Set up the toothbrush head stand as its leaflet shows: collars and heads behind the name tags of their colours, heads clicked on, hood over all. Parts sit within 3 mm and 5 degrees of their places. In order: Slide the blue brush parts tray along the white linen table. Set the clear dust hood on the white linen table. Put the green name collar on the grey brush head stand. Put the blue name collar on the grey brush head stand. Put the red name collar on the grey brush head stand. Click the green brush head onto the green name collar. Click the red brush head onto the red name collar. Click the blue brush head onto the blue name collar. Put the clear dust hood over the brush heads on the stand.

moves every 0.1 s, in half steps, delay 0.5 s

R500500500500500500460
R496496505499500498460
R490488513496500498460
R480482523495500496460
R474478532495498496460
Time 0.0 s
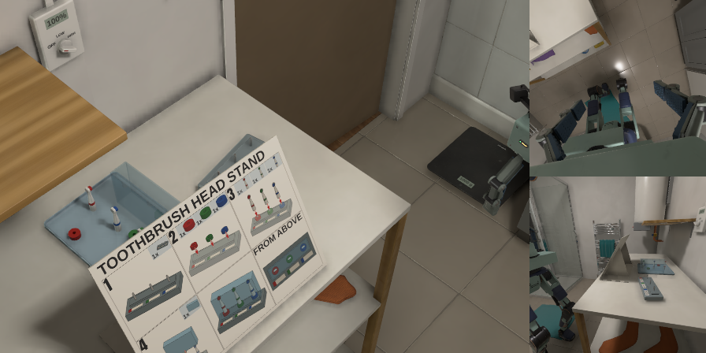C549 R615756466500600500581500559138e629649388

R466476541495498496460
R454476549496498498460
R445478554499498498460
R447482552501498502474
R455486544
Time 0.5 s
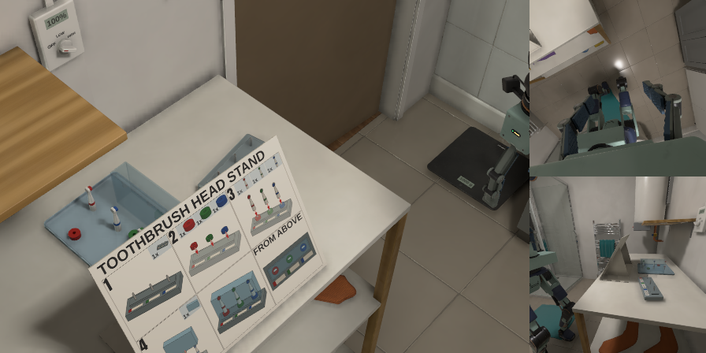C549 R612753470502600497581500559097e628649391

R468490531502500503500
R480494517504500502500
R494498505
hold
hold
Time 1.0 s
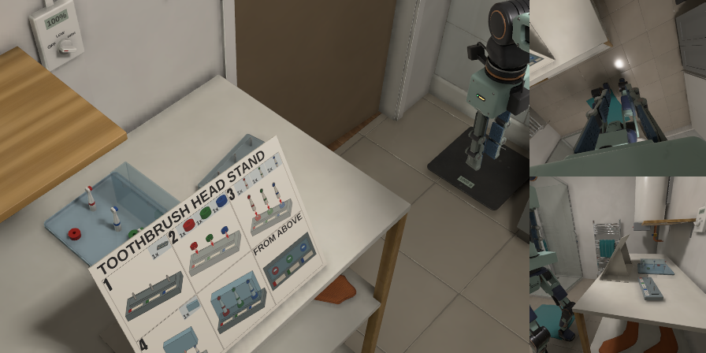C549 R600747483503600495580500560035e622651405

hold
B504502502
B513506508
B526511515
B539516522
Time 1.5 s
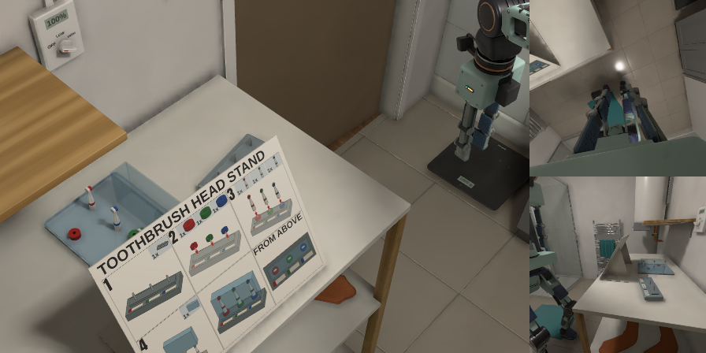C549 R596746486503600497580500560035e621652409

B548521526
B553524530
B555525531
B552523530
B548521527
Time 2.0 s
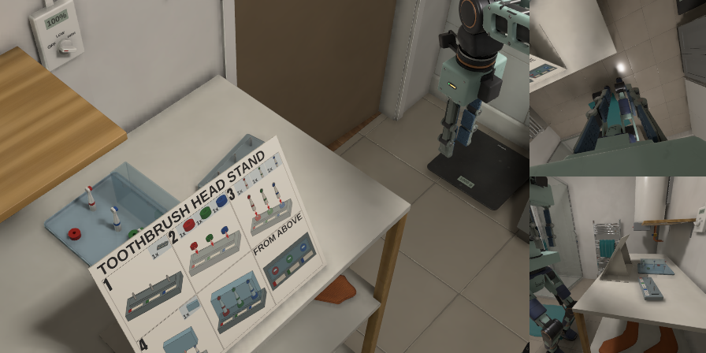C549 R586746489502600497578500563035e615652411

B539517523
B529513517
B516507509
hold
hold
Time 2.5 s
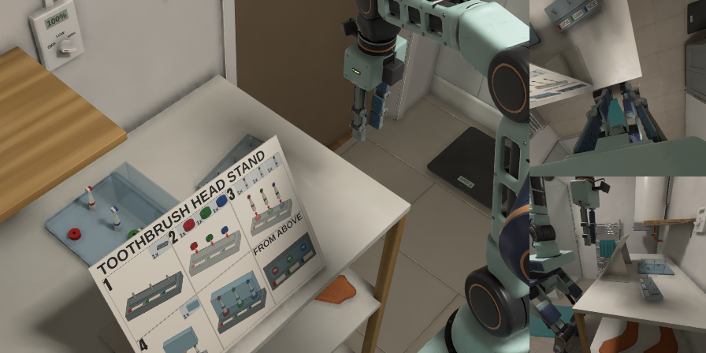C549 R546746499503600497570500571035e585652424

hold
hold
hold
hold
R479500508501500502500
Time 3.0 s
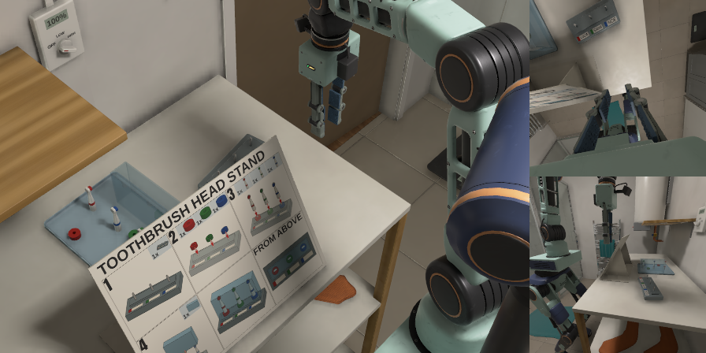C549 R531746501503600497567500574035e569652429

R458498518502498504500
R439500526504496505500
R429500528505494506500
R413504527507492510500
R404512523511492513500
R402518510512492516500
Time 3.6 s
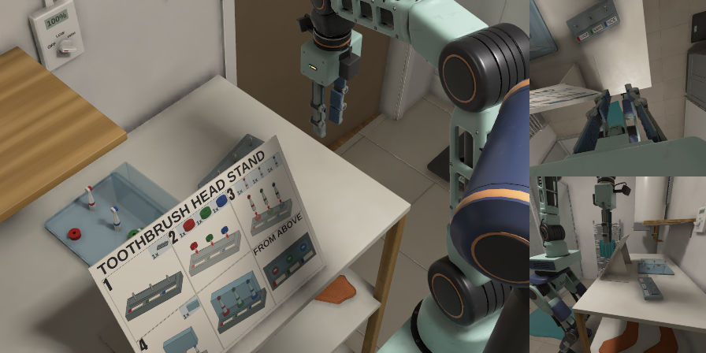C549 R530746501502600498567500574035e569652429

R408520498512492516500
R426518494511492513500
R440514492508494512500
R459510493504496509500
R474506497503496505500
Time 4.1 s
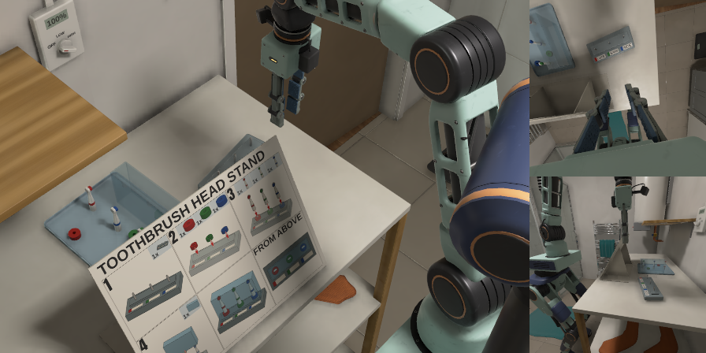C549 R509747508496600503563500578035e562656437

R487502500
hold
hold
hold
hold
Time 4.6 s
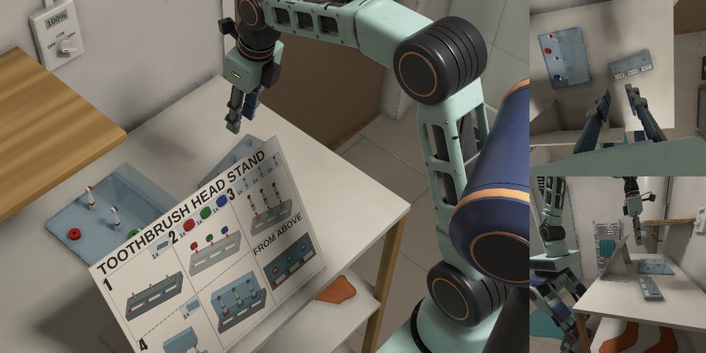C549 R491751507485598511558500581035e558658438

hold
hold
R503500501
hold
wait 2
R492486493501494502481
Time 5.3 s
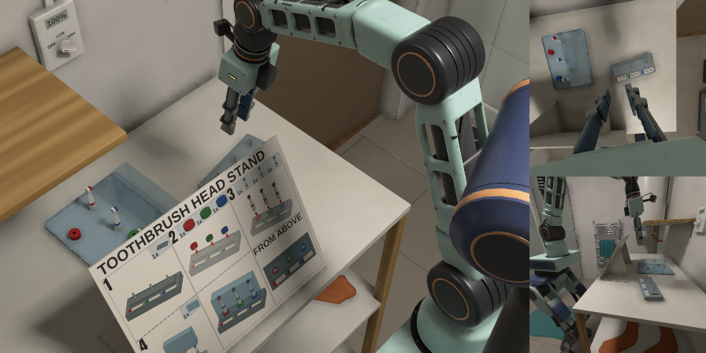C549 R489751507484598511557500582035e557658439

R483476484502484504500
R472478474505472506500
R460492464504462507500
R448504452503452510500
R438514446503446510500
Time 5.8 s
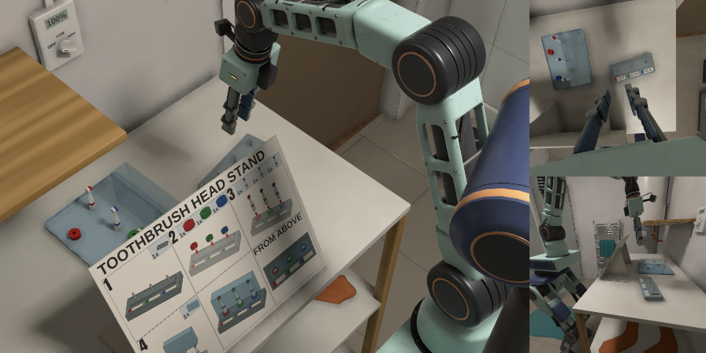C549 R489751507484598511557500582035e557658438

R432530442503440510500
R427544442500440509500
R426556445498438505500
R429564450499438503500
R436574451499438503500
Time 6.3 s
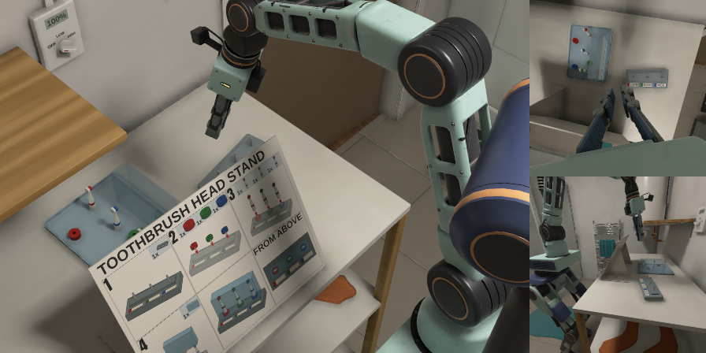C549 R478748498474596507526500597016e559657437

R447578450500442504500
R462582450501446502500
R477582453503452501500
R488578457502462499500
R497570466502472499500
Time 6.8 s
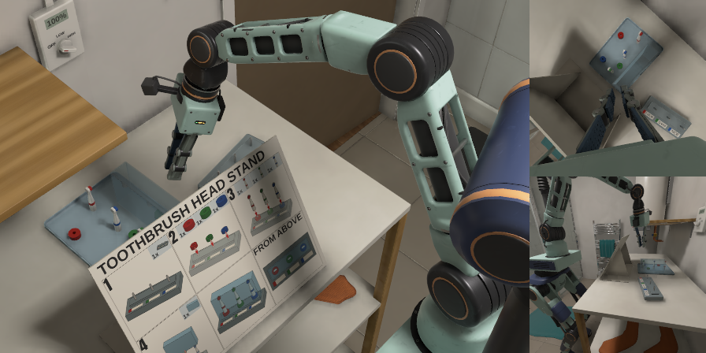C549 R459763483471595490468501595016e550663446

R498558474502482499500
R497546481500490500500
R497534488500496500500
R498524496
R501512497
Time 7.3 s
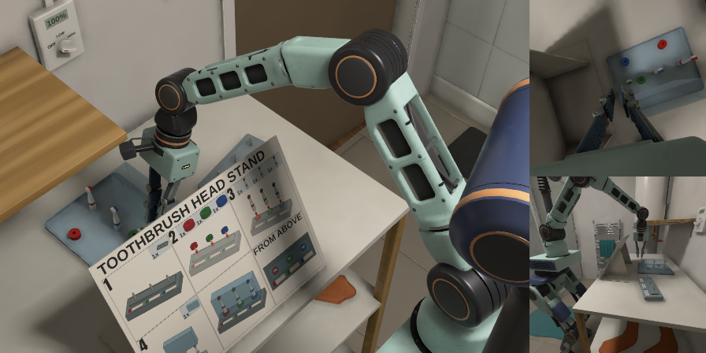C549 R451784471479595479430500571016e538676456

hold
hold
hold
hold
R497512499500498500500
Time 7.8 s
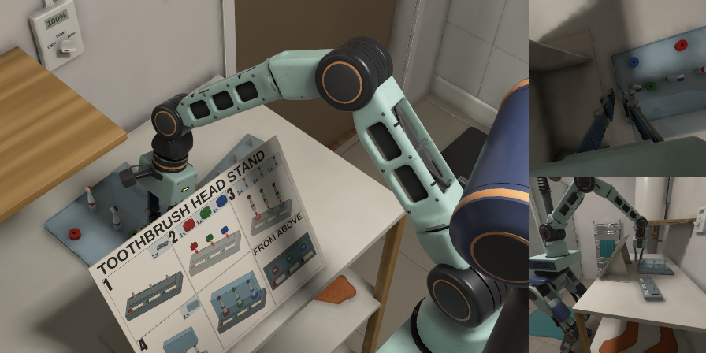C549 R451795467481595477425501566016e534681459

R495524498
R492530497
R494532496
R496532495
R496532495
R497526495
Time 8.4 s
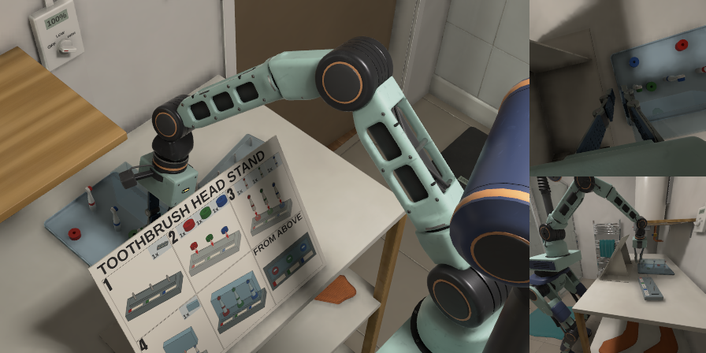C549 R450796467480595477425500566016e534682459

R498518496
R499510498
hold
hold
hold
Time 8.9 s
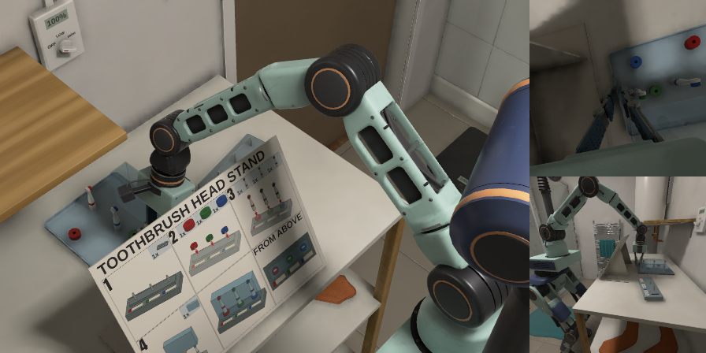C549 R449804466481595477425501566016e530687461

R500500500500500500484
hold
hold
hold
hold
hold
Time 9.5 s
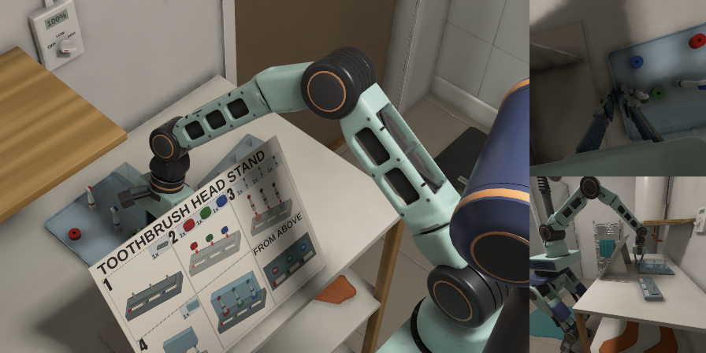C549 R448807465481595477425500566016e529688461

hold
hold
R506498508501496502500
R515496517501492502500
R524496531500484500500
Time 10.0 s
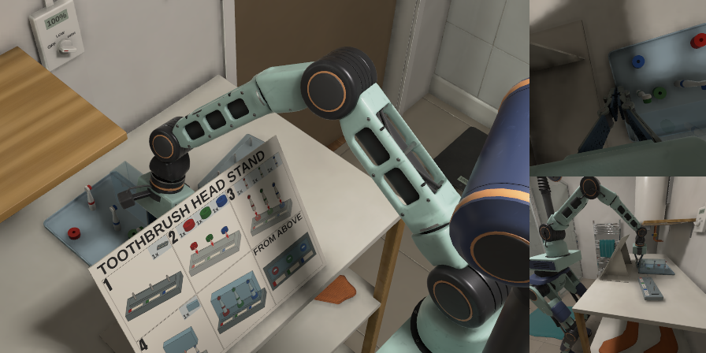C549 R448807465481595477425500566002e529688461

R527498538500480500500
R528500540500478500500
R526500534500480500500
R521498530500482500500
R518498527500486500500
